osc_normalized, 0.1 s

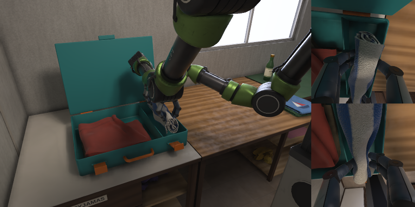R 482 88 127, 0 -3 -100, -4 -100 3, 24, tips 0 -21 146, 12 20 147, -12 20 146. L 662 77 126, 0 -2 -100, -4 -100 2, 23, tips 0 21 146, 12 -19 147, -12 -19 147. Base. Camera -229 485 620, 80 -38 -46, -43 -90 -1

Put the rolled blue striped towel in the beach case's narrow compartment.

[-0.001, 0.001, -0.045, 0.000, 0.000, 0.000, 0.65, 0.000, 0.000, 0.000, 0.000, 0.000, 0.000, 0.000, 0.000, 0.000, 0.001, 0.002, -0.041, 0.000, 0.000, 0.000, 0.66, 0.000, 0.000, 0.000, 0.000, 0.000, 0.000, 0.000, 0.000, 0.000, 0.000, 0.000, 0.000]
